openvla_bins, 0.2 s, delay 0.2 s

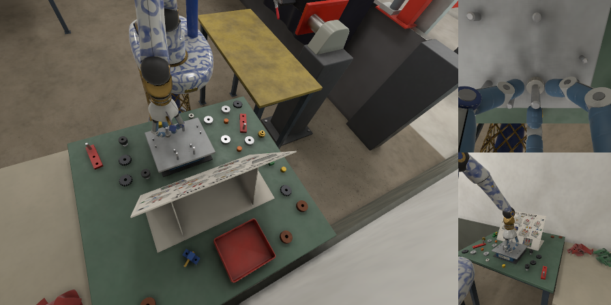R -220 -81 769, -13 52 84, -99 -11 -8, 27, tips 0 -21 146, 18 11 146, -19 11 146. Base. Camera 725, 12 -51 -85

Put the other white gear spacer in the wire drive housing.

138 110 132 128 128 128 68 128 127 128 129 128 128 128 128 128 128 128 128
